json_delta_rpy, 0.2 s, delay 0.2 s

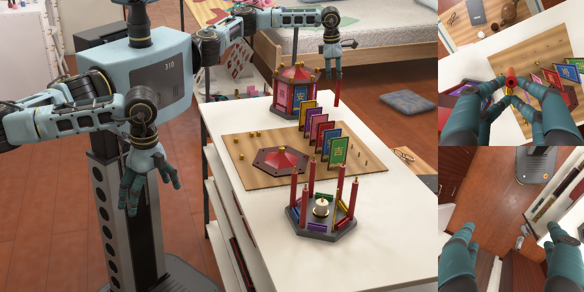R 386 -275 314, 0 0 -100, 0 100 0, 112, tips 19 -66 131, 19 66 131, -19 66 131, -19 -66 131. L 268 719 250, 13 8 -99, 52 -85 0, 11, tips 18 13 130, 19 -13 130, -19 -5 131, -19 5 130. Base. Camera 1118 -829 979, -58 63 -51, 74 68 -1

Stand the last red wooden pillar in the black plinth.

{"left": {"position": {"x": 24.1, "y": -41.2, "z": 6.8}, "rotation": {"roll": -0.4, "pitch": 0.1, "yaw": -0.6}, "grip": 0.00}}
